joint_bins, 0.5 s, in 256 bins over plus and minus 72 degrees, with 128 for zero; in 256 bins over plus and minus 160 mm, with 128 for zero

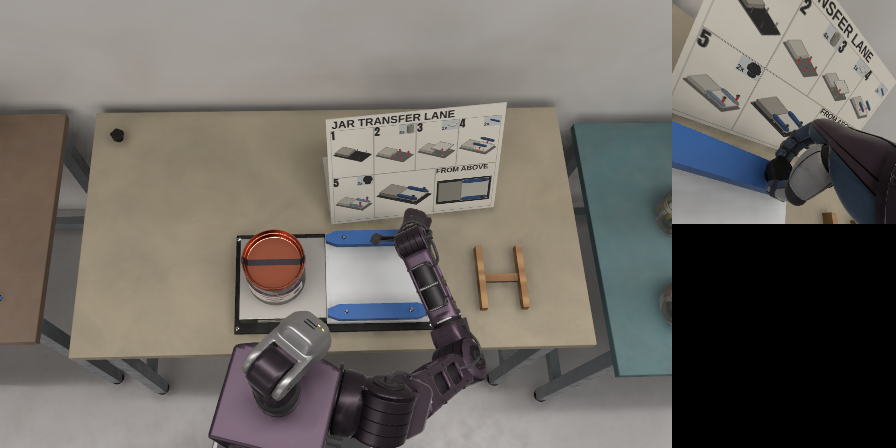R joints 30 31 -41 93 19 -68 42, 546 -159 86, 0 2 -100, 100 -5 0, 27, tips 11 19 104, 19 57 105, 5 59 105, -9 36 47, -18 35 43. Torso joints 830. Base. Camera -85 -96 1608, 37 6 -93, 23 -97 3

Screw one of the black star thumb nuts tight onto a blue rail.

128 128 128 129 127 127 129 38 129 124 129 129 130 129 128 129 129 128 128 128 128 128 128 128 128 128 128
